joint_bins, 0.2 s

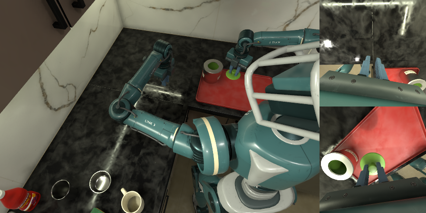R joints 107 22 -109 90 -73 78 -66, 482 -71 139, 0 0 -100, -77 -64 0, 22. L joints 86 58 -73 101 -89 103 -86, 459 293 174, 1 -1 -100, 77 -63 1, 17. Torso joints 396. Base. Camera -166 356 927, 54 -2 -84, -14 -99 -7

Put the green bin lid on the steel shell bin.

120 101 133 80 133 136 114 36 128 128 128 128 128 128 128 39 128 128 128 128
